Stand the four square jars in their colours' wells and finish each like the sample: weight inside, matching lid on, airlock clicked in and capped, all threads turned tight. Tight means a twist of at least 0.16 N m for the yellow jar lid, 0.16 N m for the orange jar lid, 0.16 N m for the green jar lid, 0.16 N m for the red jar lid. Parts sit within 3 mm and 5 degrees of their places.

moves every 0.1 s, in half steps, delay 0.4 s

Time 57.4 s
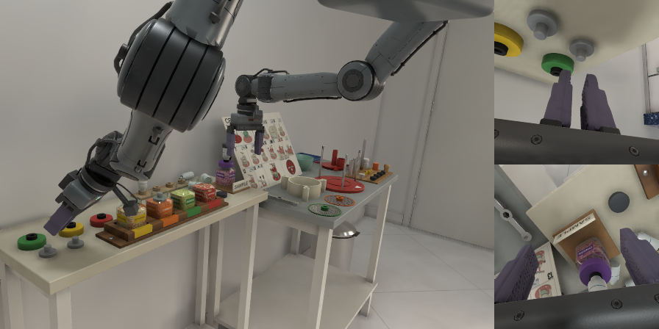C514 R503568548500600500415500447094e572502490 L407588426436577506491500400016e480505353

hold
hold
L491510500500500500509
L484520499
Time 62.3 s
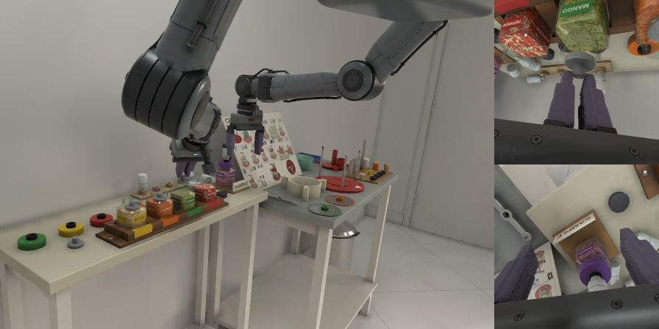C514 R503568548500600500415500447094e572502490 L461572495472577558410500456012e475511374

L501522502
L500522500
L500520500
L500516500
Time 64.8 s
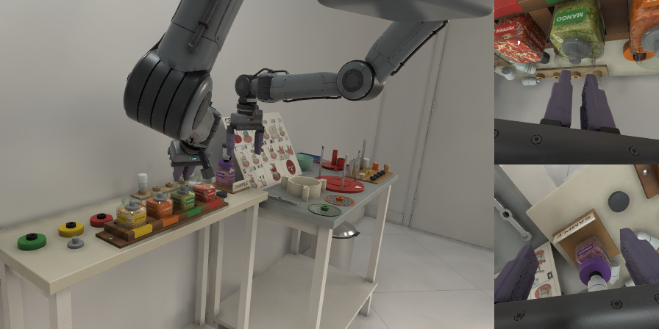C514 R503568548500600500415500447094e572502490 L459574492470577556412500452015e475511373

L437500412498466501500e504480456
L437498412498466501500e503480459
L435500413500466500500e505480463
L436502415501466502500
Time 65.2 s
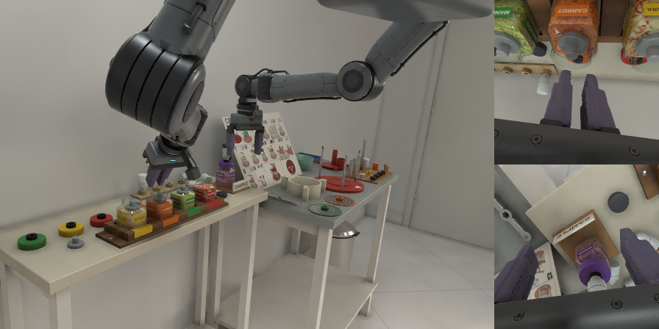C514 R502568548500600500415500447094e572503490 L445573473459579545426501433015e474506361

L439514416500466504500
L445530424500466504500
L460554452503468505500
L473570480503470505500
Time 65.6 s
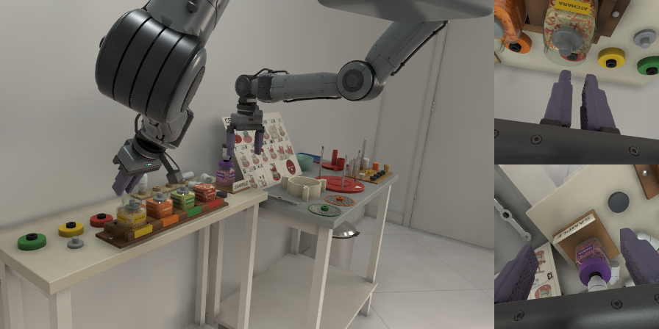C514 R503568548500600500415500447094e572502490 L431573453449580533446500416015e475502351

L478562499502478504500
L478544506501488502500e499520540
L486522502
L496508500500498500500
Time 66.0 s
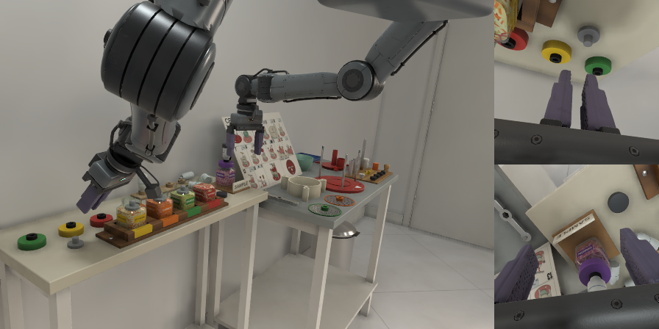C514 R502568548500600500415500447094e572502490 L419580438440578519469500405015e479502350

hold
hold
hold
hold
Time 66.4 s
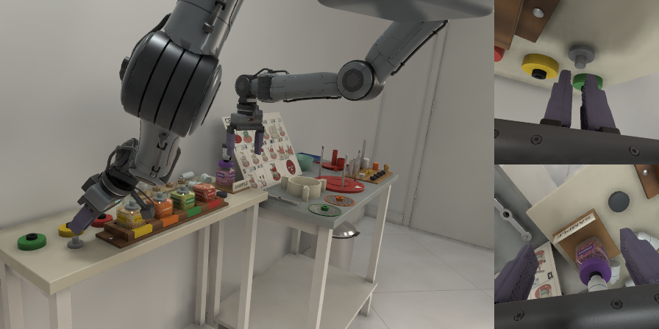C514 R502568548500600500415500447094e572502490 L415590438437577513480500402015e479507358

L492508502500500500509
L483518501
L481520502
L487516501
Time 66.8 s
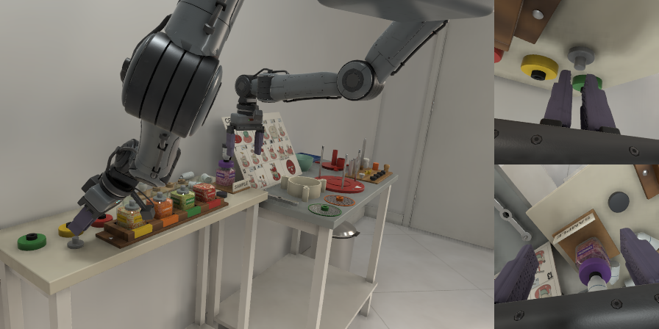C514 R503568548500600500415500447094e572502490 L415591438437577513481500402015e480507358

L495508503
hold
L500500500
hold
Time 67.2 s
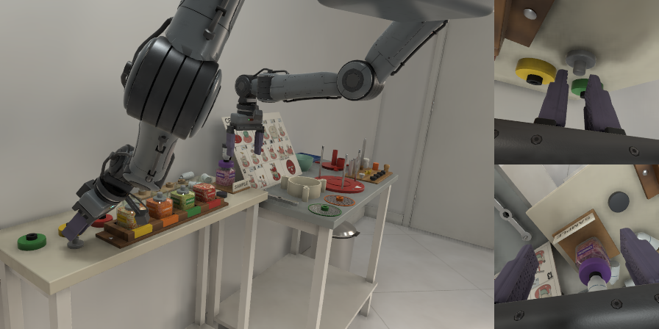C514 R502568548500600500415500447094e572502490 L411594438437577513481500402025e479508361

hold
hold
L500500500500500500475
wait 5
L500496500
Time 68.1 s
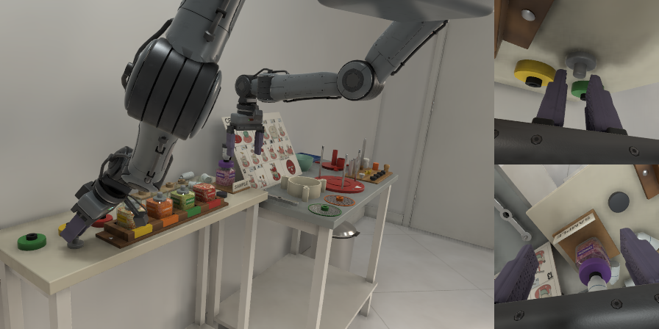C514 R503568548500600500415500447094e572502490 L411595438437577513481500402024e479508361

L500490500
L502468504500506500500
L506438508499514498500
L515418517496522495500
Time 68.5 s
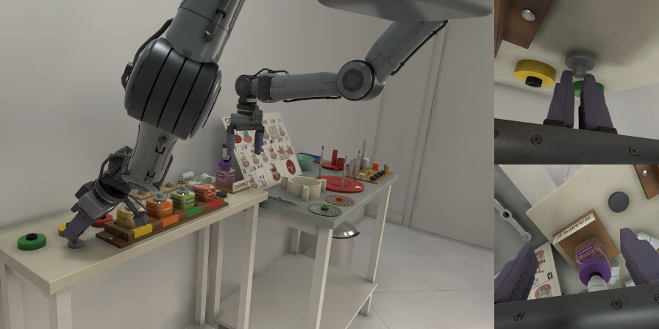C514 R503568548500600500415500447094e572502490 L411595438437577513481500402012e479508361

L529414535496528495500e482474462
L544422557497530495500e484482479
L557440570497530495500
L566462580498530496500
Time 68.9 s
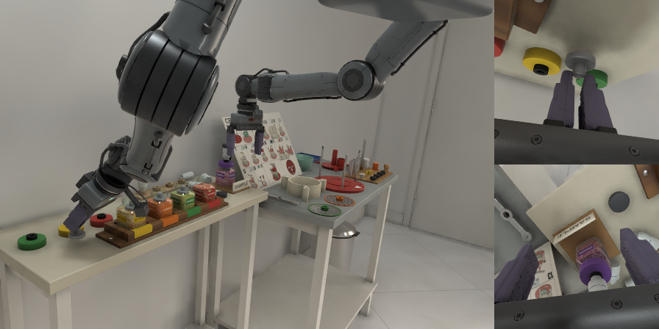C514 R503568548500600500415500447094e572502490 L412587439438577516476500403012e478506357

L570480584501530497500
L574490587501532497500
L574496587501532497500
L574500587502530499500e492518548
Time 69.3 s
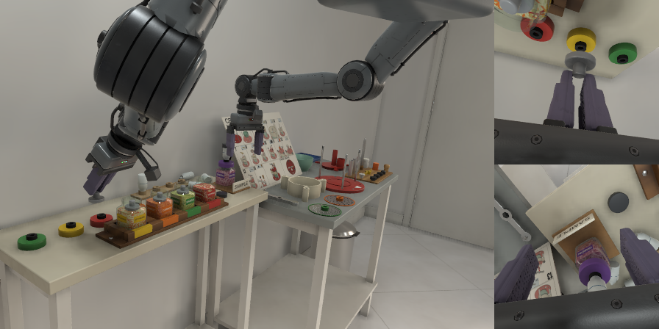C514 R502568548500600500415500447094e572502490 L419572448445580525457499410012e475502352

L574500587502530499500e491518551
L574498587502532499500e499518554
L576498586503532501500
L576500586503530501500
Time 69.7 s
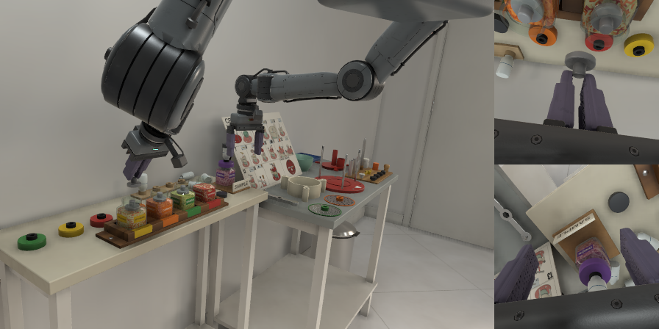C514 R503568548500600500415500447094e572502490 L437567469455581538435500424012e474506360

L573500585504530503500
L570498584505530502500
L567502577505528502500
L555512561505522502500
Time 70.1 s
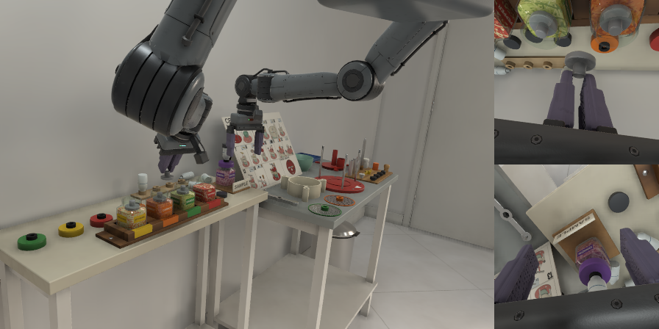C514 R503568548500600500415500447094e572502490 L452567486464580547421500439012e473510372

L532524536503514501500
L514524516501508502500
L505512506
hold
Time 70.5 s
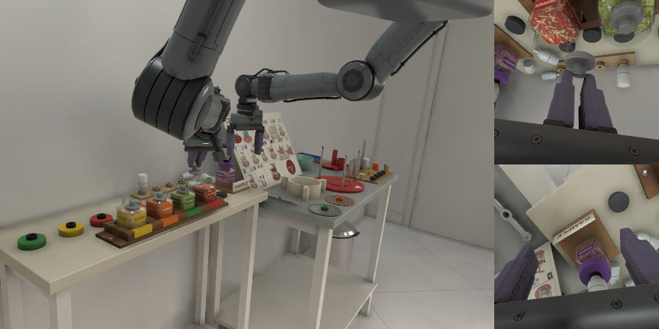C514 R502568548500600500415500447094e572502490 L470568507476578558408500461012e475513386

hold
hold
L499500498
hold
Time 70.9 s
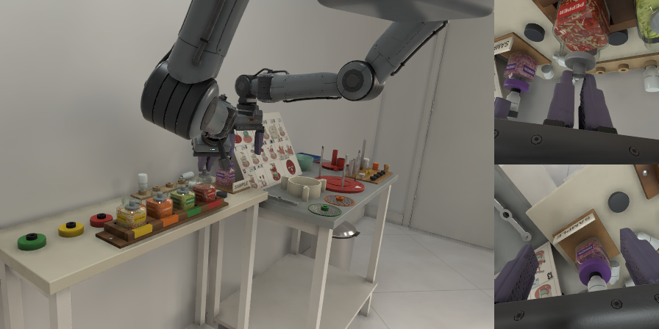C514 R503568548500600500415500447094e572502490 L474572513479577561405499468012e477514390

hold
L500508500
L501518502
L503520501
L500520500
L500520500
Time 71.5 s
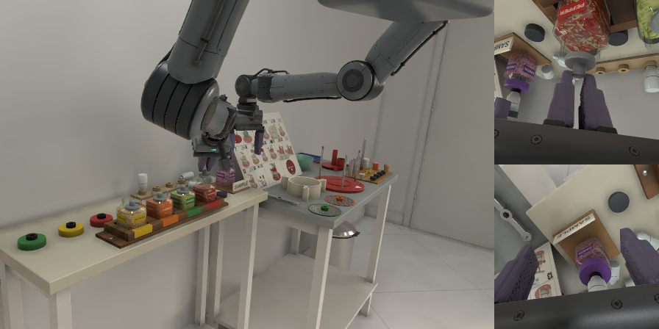C514 R503568548500600500415500447094e572502490 L474572512479577561405499468012e477514390

L500518500
hold
L500502500
hold
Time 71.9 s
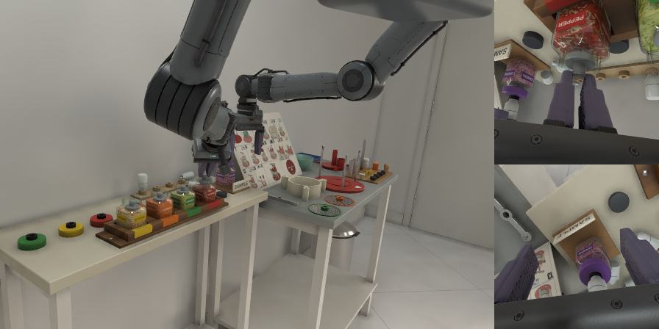C514 R503568548500600500415500447094e572502490 L474577512479577560405499468012e477514391

hold
L500500500500500500510
L500500500500500500504
hold
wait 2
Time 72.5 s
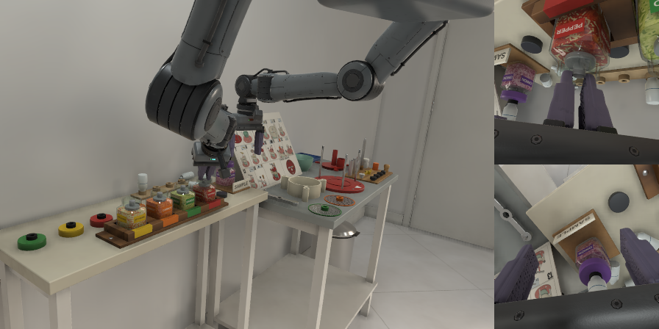C514 R503568548500600500415500447094e572502490 L474578513479577561405499468012e478514392

hold
hold
hold
L500488500
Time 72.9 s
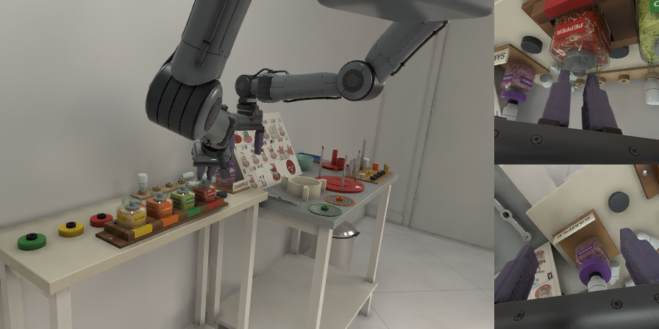C514 R503568548500600500415500447094e572502490 L474578513479577561405499468018e478514392

L500476500
L500470500
L500470500
L500482500
hold
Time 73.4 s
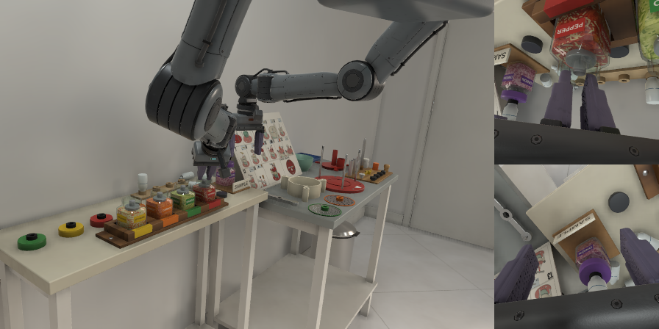C514 R503568548500600500415500447094e572502490 L474577513479577561405499468016e478514392

hold
L483488488498490490540e500500491
L464480475494476478540
L441496459490464469540
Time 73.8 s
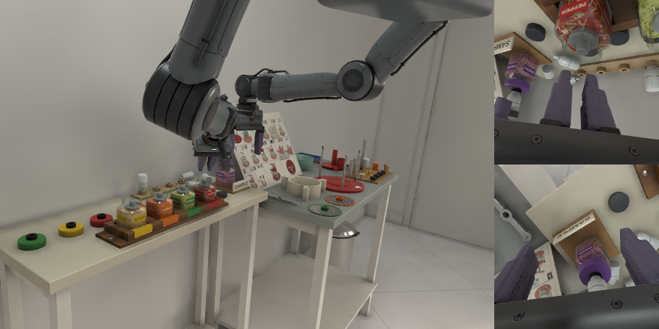C514 R503568548500600500415500447094e572502490 L474572513479577561405499468016e477514390

L427518448487454462540
L419528441484448461540
L418528439483446464529
L417528441483444468500
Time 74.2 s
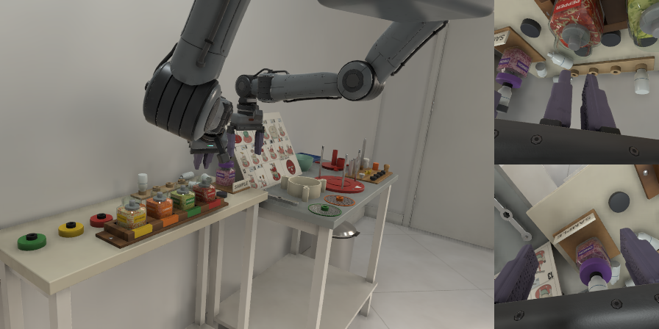C514 R502568548500600500415500447094e572502490 L471569510480580557409506460016e478514389

L417528441482444471500
L417526441481442474500
L419526441480440476500
L419526441479440479500
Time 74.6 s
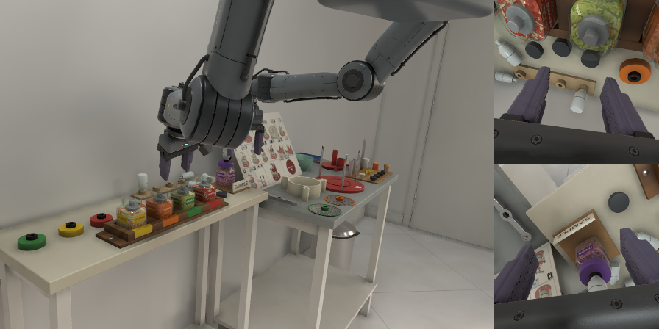C514 R503568548500600500415500447094e572502490 L453574497486590541435523427066e491518391

L418524443478440482500
L422524446478444486500
L431526453480450490500
L453534465484462494500
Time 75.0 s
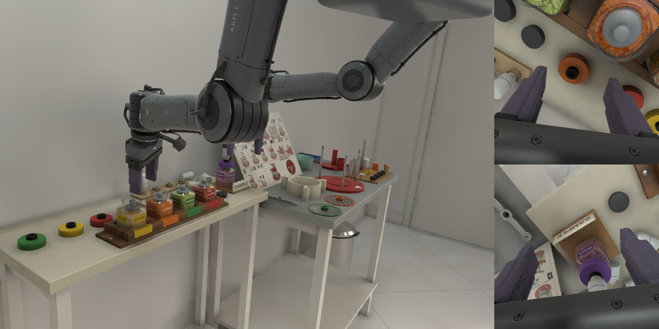C514 R503568548500600500415500447094e572502490 L436581484492597522479520404066e495518402

L475536481490476498500
L492522493496490500500
L497506499
L498500501500500500500
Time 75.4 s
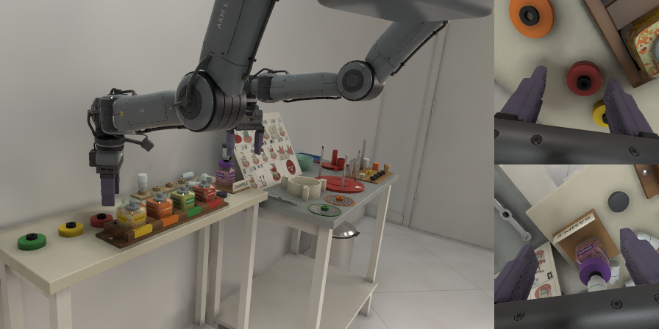C514 R502568548500600500415500447094e572502490 L419587472499600505522505403066e485514409

hold
hold
hold
L502520499
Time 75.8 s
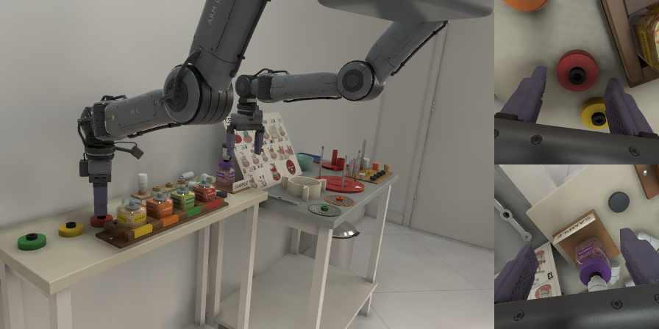C514 R503568548500600500415500447094e572502490 L416592469500600500533500406066e480513410

L502538499
L502538499
L500530500
L500516500
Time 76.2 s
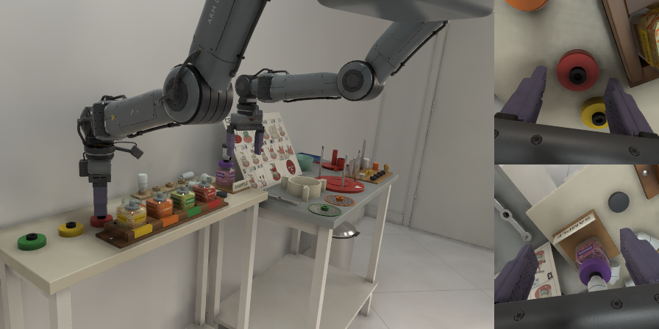C514 R503568548500600500415500447094e572502490 L416592469500600500533500406066e480513411

L500504500
hold
hold
L500500500500500500460
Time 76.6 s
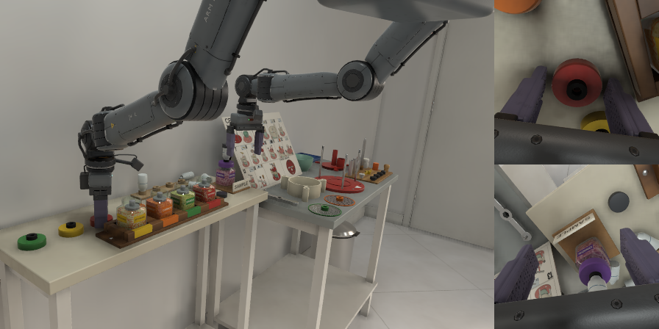C514 R502568548500600500415500447094e572502490 L416600469500600500533500406066e478512412

L500500500500500500460
L500500500500500500460
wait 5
L500500500500500500460
L500500500500500500490
L500494500500500500490
L500484500500500500490
L505462502500488500500
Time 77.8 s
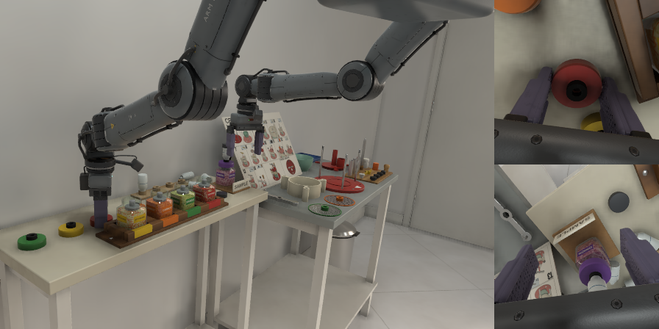C514 R503568548500600500415500447094e572502490 L416600469500600500533500406053e478512412

L511432508500470500500
L526418519500454500500
L546420532500446500500
L565434545500444500500
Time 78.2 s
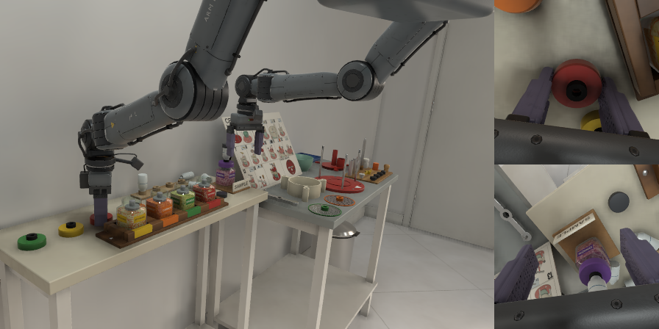C514 R503568548500600500415500447094e572502490 L416598469500600500533500406053e479512412

L579456556499442498500
L586474561499442498500
L589486562500442500500
L591492561500442500500
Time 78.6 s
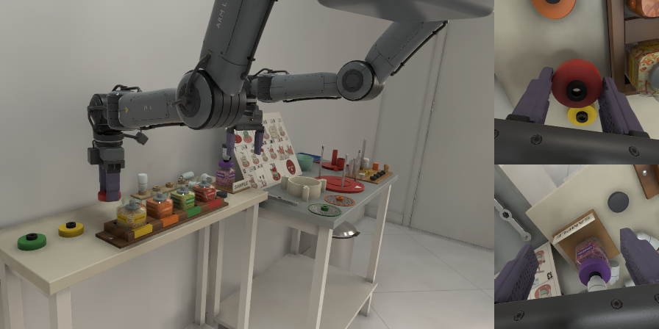C514 R502568548500600500415500447094e572502490 L422582473499600501561501420053e487515411

L591494561500444500500
L590494564500444500500
L589494562500442500500e515492533
L585494560499444498500e519490535
